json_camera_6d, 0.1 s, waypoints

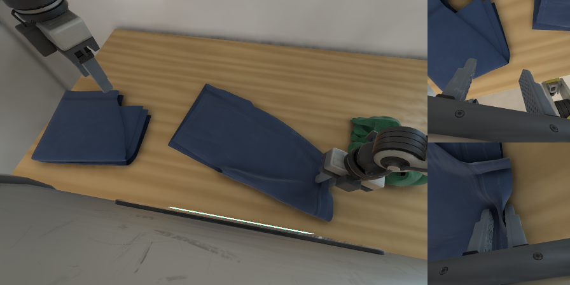R 301 104 494, -5 45 89, 90 41 -15, 18. L -239 -131 365, 0 47 88, 77 56 -30, 60. Base. Head 10 62. Camera 503, 0 -47 -88
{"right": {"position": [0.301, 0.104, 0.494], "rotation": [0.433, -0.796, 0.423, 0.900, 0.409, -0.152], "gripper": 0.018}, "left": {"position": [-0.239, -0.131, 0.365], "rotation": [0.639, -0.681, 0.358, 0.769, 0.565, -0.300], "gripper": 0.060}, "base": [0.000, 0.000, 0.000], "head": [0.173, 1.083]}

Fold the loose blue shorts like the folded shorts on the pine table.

{"right": {"position": [0.302, 0.106, 0.497], "rotation": [0.435, -0.797, 0.420, 0.899, 0.410, -0.153], "gripper": 0.009}, "left": {"position": [-0.238, -0.132, 0.365], "rotation": [0.645, -0.674, 0.359, 0.764, 0.574, -0.295], "gripper": 0.060}, "base": [0.001, 0.000, 0.000], "head": [0.174, 1.082]}
